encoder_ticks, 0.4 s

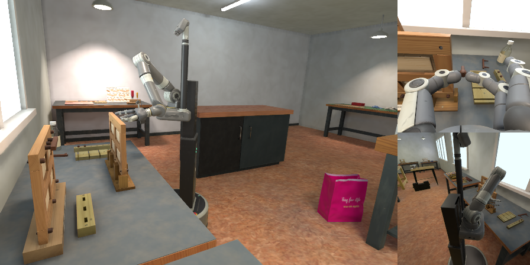R joints -44 45 45 139 87 -117 105, 310 473 280, 83 50 -24, 52 -86 1, 7, tips 0 -17 158, 30 95 176, 0 13 160, -30 95 176. Torso joints 870. Base. Camera -348 1955 567, 9 -97 -22, -99 -10 5
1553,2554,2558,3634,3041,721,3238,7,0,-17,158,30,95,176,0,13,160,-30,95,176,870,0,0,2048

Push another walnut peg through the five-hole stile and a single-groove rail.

1375,2591,2452,3552,3187,519,3407,0,0,-10,155,30,95,177,0,4,155,-30,95,176,871,0,0,2048
